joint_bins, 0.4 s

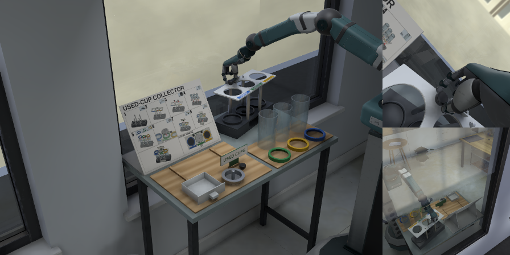R joints 86 59 62 23 0, 134 -744 227, 0 0 -100, 8 -100 0, 3, tips 0 34 124, 30 58 125, 7 45 70. Torso joints 734. Base. Camera 1557 540 1077, -58 -64 -50, -73 68 -3

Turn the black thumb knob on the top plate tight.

128 128 128 128 128 0 136 130 127 125 124 126 128 128 128 128 128 128 128
